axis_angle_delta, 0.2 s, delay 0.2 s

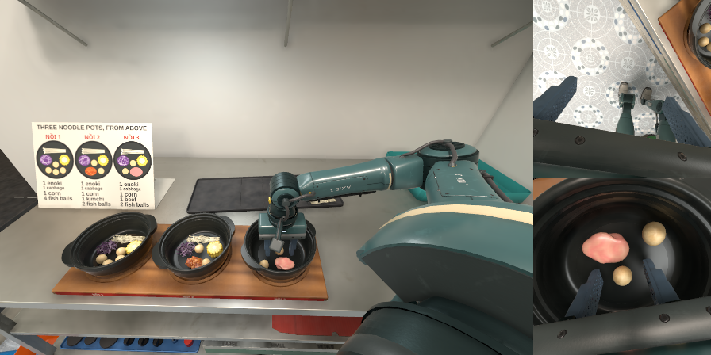R 355 -300 40, 2 0 -100, 59 81 1, 53. L 508 259 242, 0 0 -100, 0 -100 0, 110. Base. Head -38 35. Camera 99 -54 525, 65 -51 -57, -62 -79 0

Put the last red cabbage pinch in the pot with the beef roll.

right position: 0.7 -1.1 4.3; rotation: 0.13 -0.07 -0.99 3.0
left position: 0.0 0.0 0.0
